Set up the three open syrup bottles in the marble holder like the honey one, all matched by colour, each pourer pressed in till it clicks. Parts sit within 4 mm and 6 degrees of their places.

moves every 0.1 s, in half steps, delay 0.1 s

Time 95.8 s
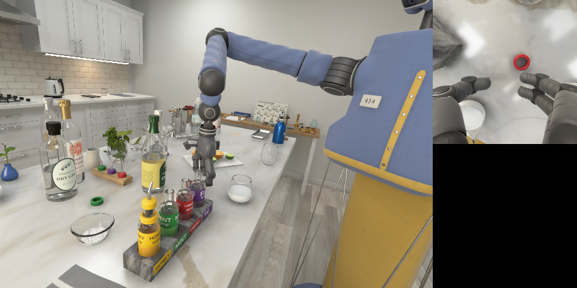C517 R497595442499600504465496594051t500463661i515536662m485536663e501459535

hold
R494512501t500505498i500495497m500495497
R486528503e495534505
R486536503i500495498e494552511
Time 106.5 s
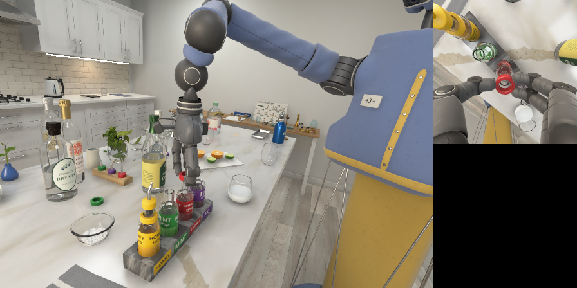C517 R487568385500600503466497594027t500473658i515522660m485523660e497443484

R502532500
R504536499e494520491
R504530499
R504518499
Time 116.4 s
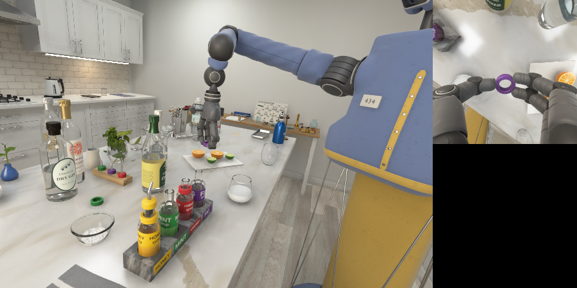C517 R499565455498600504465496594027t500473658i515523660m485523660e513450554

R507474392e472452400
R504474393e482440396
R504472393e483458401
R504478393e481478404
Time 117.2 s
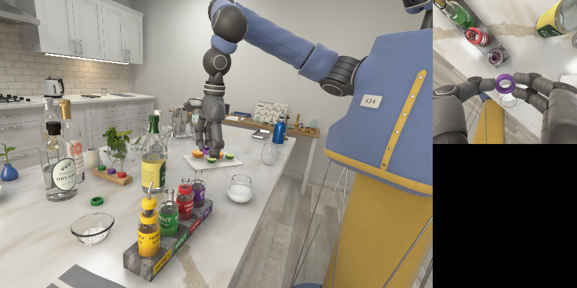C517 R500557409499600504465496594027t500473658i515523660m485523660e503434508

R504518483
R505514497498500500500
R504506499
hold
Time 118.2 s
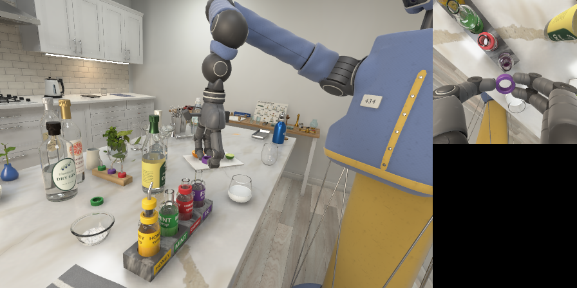C517 R500561403499600503465497594027t500473658i515523660m485523660e501436502

hold
hold
R491502496
R478510492
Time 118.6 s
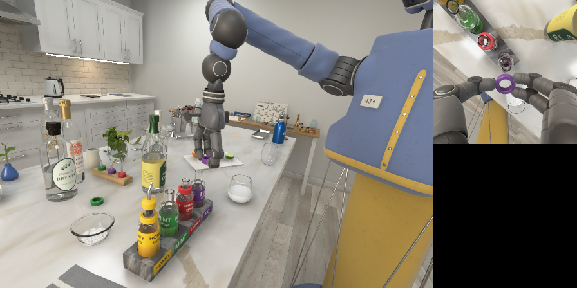C517 R500561403499600503465497594027t500473658i515523660m485523660e501436502

R476514493
R480516494
R489516496
R498516498
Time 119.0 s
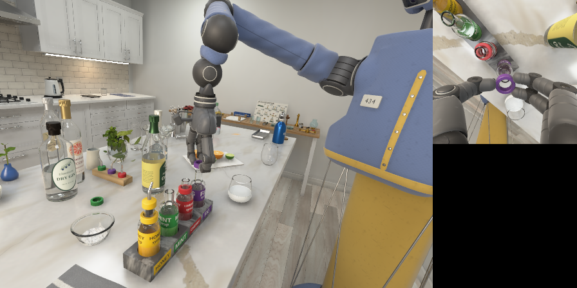C517 R494565401500600503465497594027t500473658i515523660m485523660e499439500

R502520500
R502524500
R502530500
R504534499
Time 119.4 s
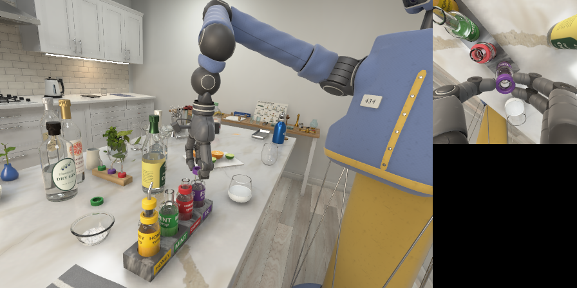C517 R494571401499600503465497594027t500473658i515523660m485523660e498443499

R504530499t500505499i500495498m500494497
R504520499e495512497
R504508499
hold
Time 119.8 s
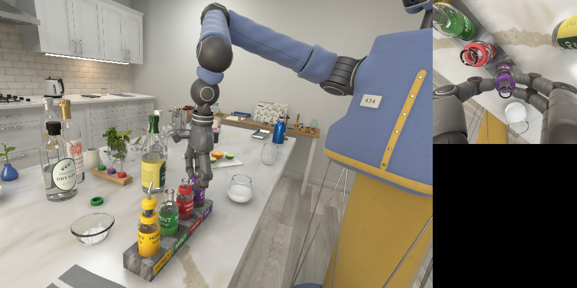C517 R494576401499600503465497594027t500473658i515523659m485523660e497445498

hold
R502498500
Rt500504499i500496499m500495498
R502500500t500501500i500499500m500498500
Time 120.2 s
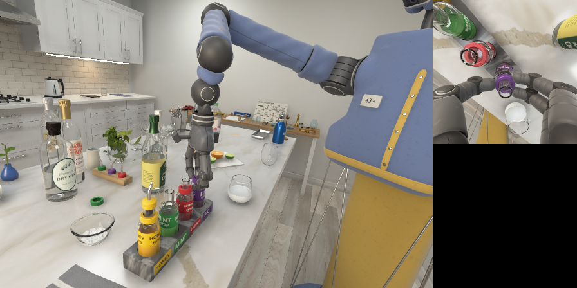C517 R494576401499600503465497594027t500473658i515523660m485523660e497445498

Rt500499500i500501500m500501500
Rt500498500i500502500m500502500
R502496500t500497500i500504500m500504500
R504478499t500496500i500505500m500505500
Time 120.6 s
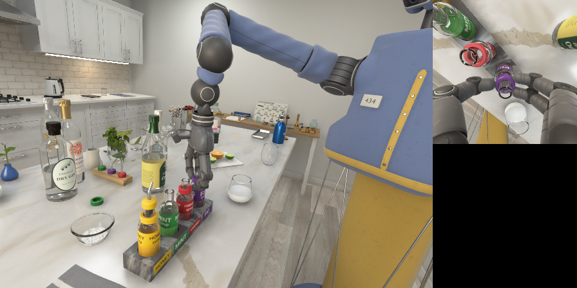C517 R494577401499600503465497594032t500471658i515525660m485525660e497445498

R504458499t500496500i500505500m500505500
R500446498500502500500t500498500i500504500
R490444494500504500500
R466458487500512500500
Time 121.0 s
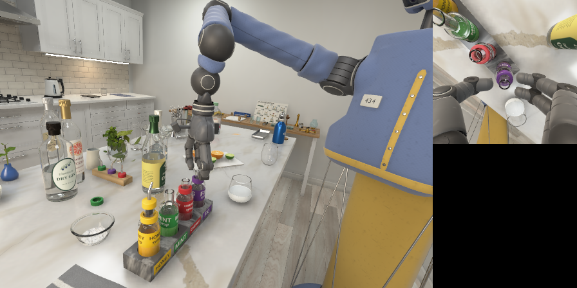C517 R493568401499600503466497594040t500467658i515530660m485530660e498442499

R442480480502524500500e499498478
R427498475502542500500e493514467
R418508473500554500500e489526466
R417514475500560502500
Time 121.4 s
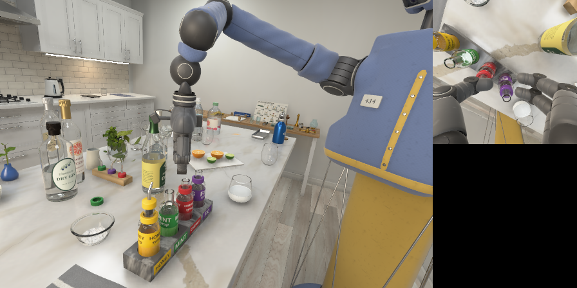C517 R477565396501600503495497600040t500467658i515530660m485530660e498442493

R418514479500562502500
R417514485500560502500
R416516489501560504500
R414516498501560504500
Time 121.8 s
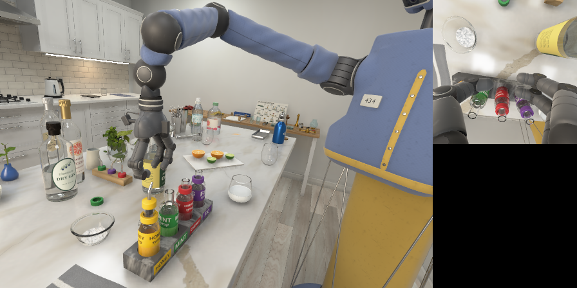C517 R460568392503600503535496593040t500467658i515530660m485530660e496448488

R415516506500560502500
R415516514500562502500
R415518524500558502500
R415520533501546504500e493536479
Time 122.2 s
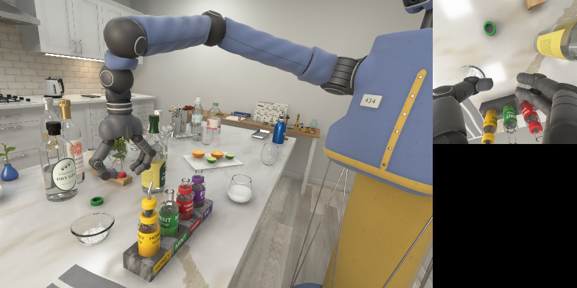C517 R438573395505600502577495564040t500467658i515530660m485530660e493458482

R414522537501534504500e495536475
R418534536500518502500e495544468
R425548532e495552458
R444560524e496556462
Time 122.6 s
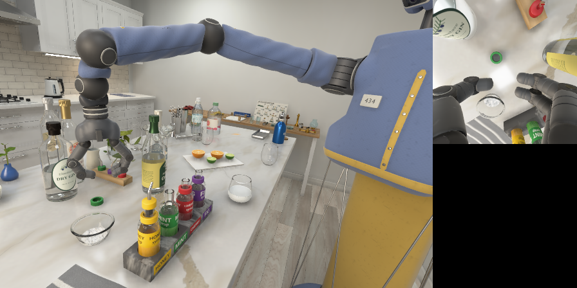C517 R419582403505600502587495550040t500467658i515530660m485530660e492466475

R465566516e497554466
R486556509
R499534504
R502516502
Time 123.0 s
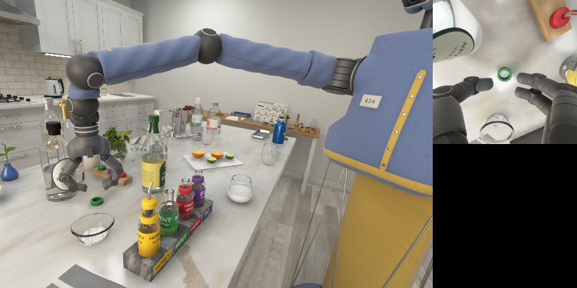C517 R414594405504600502586495550040t500467658i515530660m485530660e492474472

R504502499
hold
hold
hold
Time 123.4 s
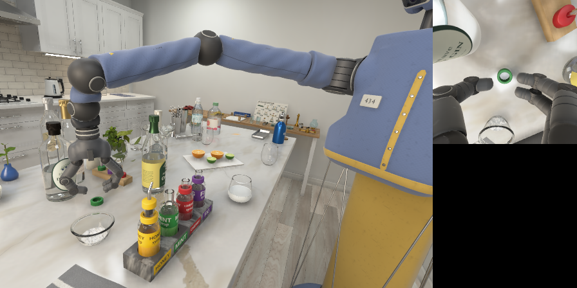C517 R414595405504600502586496550040t500467658i515530660m485530660e492475472

R504512499
R503526497
R503534497
R503532497
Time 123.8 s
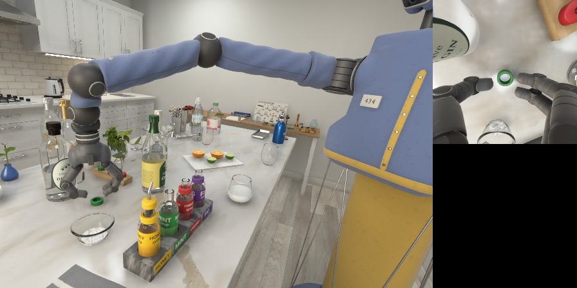C517 R414600405504600502586495550040t500467658i515530660m485530660e492478471

R504526499
R504516499
R504510499
R504506499
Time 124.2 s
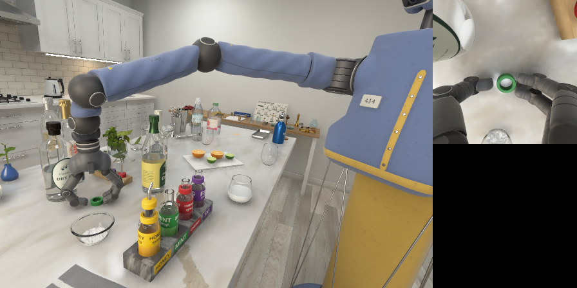C517 R414605405504600502586496551040t500467658i515530660m485530660e491481470

R504502501
Rt500501501
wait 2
R504502501t500505501i500496500m500496500
R506504501i500495500m500495500
